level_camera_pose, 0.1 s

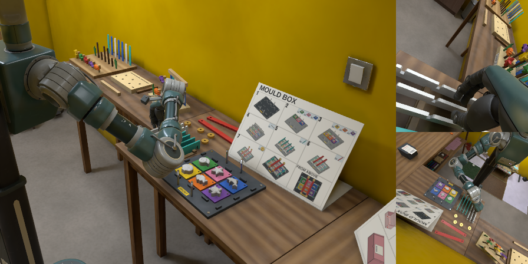R -142 758 1358, 0 100 0, -50 0 87, 15, tips 15 32 125, 24 62 125, 7 62 125, -10 40 66, -21 39 60. Base. Camera 833, 1 50 87, 100 -2 0
R464689589500600500450500587015t500500500i500500500m500500500r500500500l500500500 B500500500

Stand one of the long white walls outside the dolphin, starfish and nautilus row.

R459691598500600500436500577016m500499499l500500499
